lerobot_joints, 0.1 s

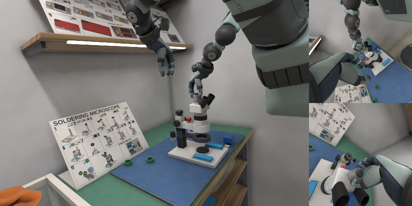R joints 150 -6 62 120 65 -16 52, 408 -22 295, 1 0 -100, 90 -44 1, 32, tips 12 17 105, 20 61 105, 6 62 105, -9 36 46. L joints 170 45 25 110 23 -61 -89, 396 201 414, 0 -1 -100, -8 100 -1, 30, tips 12 -18 105, 20 -60 105, 5 -61 105, -9 -34 55. Torso joints 780. Base. Camera 41 677 420, 65 -74 -18, -76 -65 -11
{"right_j1.pos": 150.2, "right_j2.pos": -6.3, "right_j3.pos": 62.3, "right_j4.pos": 120.1, "right_j5.pos": 65.3, "right_j6.pos": -16.1, "right_j7.pos": 51.6, "right_grip.pos": 40, "right_thumb_x.pos": 12.3, "right_thumb_y.pos": 16.8, "right_thumb_z.pos": 104.8, "right_index_x.pos": 20.5, "right_index_y.pos": 61.0, "right_index_z.pos": 105.4, "right_middle_x.pos": 5.6, "right_middle_y.pos": 61.9, "right_middle_z.pos": 105.1, "right_ring_x.pos": -9.0, "right_ring_y.pos": 35.9, "right_ring_z.pos": 46.4, "left_j1.pos": 170.1, "left_j2.pos": 45.0, "left_j3.pos": 25.0, "left_j4.pos": 110.1, "left_j5.pos": 23.0, "left_j6.pos": -61.2, "left_j7.pos": -89.0, "left_grip.pos": 37, "left_thumb_x.pos": 12.1, "left_thumb_y.pos": -18.0, "left_thumb_z.pos": 104.7, "left_index_x.pos": 20.1, "left_index_y.pos": -60.2, "left_index_z.pos": 105.1, "left_middle_x.pos": 5.1, "left_middle_y.pos": -60.8, "left_middle_z.pos": 105.2, "left_ring_x.pos": -8.5, "left_ring_y.pos": -34.2, "left_ring_z.pos": 55.1, "t1.pos": 780.3, "forward.pos": 0.0, "left.pos": 0.0, "turn_left.pos": 0.0}

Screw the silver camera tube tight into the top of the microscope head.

{"right_j1.pos": 149.7, "right_j2.pos": 5.0, "right_j3.pos": 60.8, "right_j4.pos": 128.4, "right_j5.pos": 55.8, "right_j6.pos": -2.2, "right_j7.pos": 28.4, "right_grip.pos": 50, "right_thumb_x.pos": 12.3, "right_thumb_y.pos": 12.3, "right_thumb_z.pos": 104.8, "right_index_x.pos": 20.5, "right_index_y.pos": 64.1, "right_index_z.pos": 105.4, "right_middle_x.pos": 5.7, "right_middle_y.pos": 66.6, "right_middle_z.pos": 105.1, "right_ring_x.pos": -8.5, "right_ring_y.pos": 34.4, "right_ring_z.pos": 50.4, "left_j1.pos": 170.0, "left_j2.pos": 44.9, "left_j3.pos": 25.1, "left_j4.pos": 110.1, "left_j5.pos": 22.9, "left_j6.pos": -61.1, "left_j7.pos": -88.9, "left_grip.pos": 37, "left_thumb_x.pos": 12.3, "left_thumb_y.pos": -18.0, "left_thumb_z.pos": 104.7, "left_index_x.pos": 20.2, "left_index_y.pos": -60.0, "left_index_z.pos": 105.0, "left_middle_x.pos": 4.6, "left_middle_y.pos": -60.6, "left_middle_z.pos": 105.2, "left_ring_x.pos": -8.5, "left_ring_y.pos": -34.2, "left_ring_z.pos": 55.2, "t1.pos": 780.4, "forward.pos": 0.1, "left.pos": 0.0, "turn_left.pos": 0.0}
